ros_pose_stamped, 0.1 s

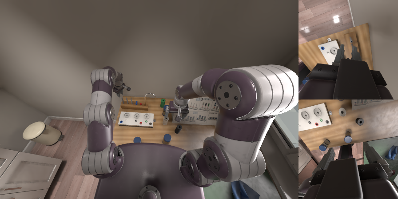R 325 -130 362, 0 0 -100, 0 -100 0, 94. L 581 302 220, 7 16 -98, 89 -46 -1, 26. Base. Camera 16 6 938, 59 4 -81, 7 -100 0
right_pose: {position: {x: 0.3250, y: -0.1305, z: 0.3616}, orientation: {x: 1.000, y: 0.000, z: 0.000, w: 0.000}}
right_gripper: {position: 0.0940}
left_pose: {position: {x: 0.5807, y: 0.3017, z: 0.2200}, orientation: {x: -0.850, y: -0.519, z: -0.073, w: 0.048}}
left_gripper: {position: 0.0260}
base: {forward: 0.0000, left: 0.0000, turn_left: 0.000}

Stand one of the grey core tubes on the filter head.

right_pose: {position: {x: 0.3249, y: -0.1305, z: 0.3616}, orientation: {x: 1.000, y: 0.000, z: -0.001, w: 0.000}}
left_pose: {position: {x: 0.5957, y: 0.3065, z: 0.1967}, orientation: {x: -0.802, y: -0.588, z: -0.085, w: 0.060}}
base: {forward: -0.0001, left: 0.0000, turn_left: 0.000}
